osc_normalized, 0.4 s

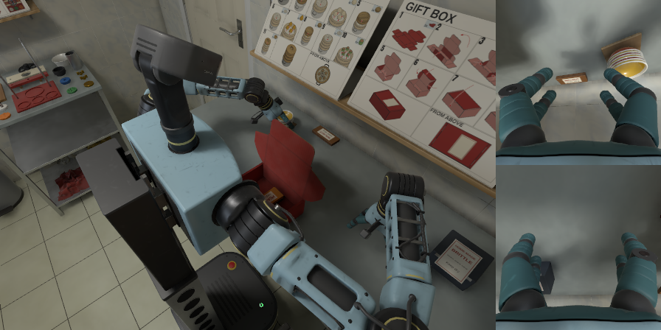R 371 -346 971, 0 0 -100, 0 100 0, 112, tips 19 -66 131, 19 66 131, -19 66 131, -19 -67 131. L 536 203 930, 51 -16 -85, 29 96 0, 68, tips 19 42 131, 19 -42 131, -19 -42 131, -19 42 131. Base. Camera -88 -463 1703, 36 56 -75, 80 -60 -6

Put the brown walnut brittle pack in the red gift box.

[0.000, 0.000, 0.000, 0.000, 0.000, 0.000, -1.00, 0.000, 0.000, 0.000, 0.000, 0.000, 0.000, 0.000, 0.000, 0.000, 0.000, 0.000, 0.000, 0.208, -0.322, -0.073, -0.064, -0.219, -0.016, -0.23, 0.000, 0.000, 0.000, 0.000, 0.000, 0.000, 0.000, 0.000, 0.000, 0.000, 0.000, 0.000, 0.000, 0.000, 0.000]
